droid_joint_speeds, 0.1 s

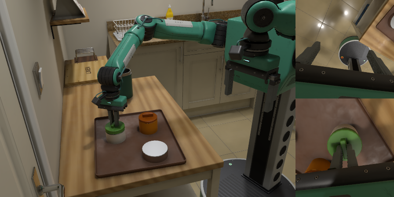R joints 102 26 -120 68 -70 72 0, 734 -215 84, 0 0 -100, 59 -81 0, 11. L joints 127 46 -109 93 -65 97 -136, 586 285 347, 0 0 -100, 0 -100 0, 110. Torso joints 615. Base. Camera 1133 643 661, -49 -74 -45, -82 57 -4

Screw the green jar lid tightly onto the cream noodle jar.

[0.10, -0.10, -0.26, -0.08, 0.30, -0.07, 1.97, 1.00, 0.00, 0.00, 0.00, 0.00, 0.00, 0.00, 0.00, 0.00, -0.001, 0.000, 0.000, 0.00]
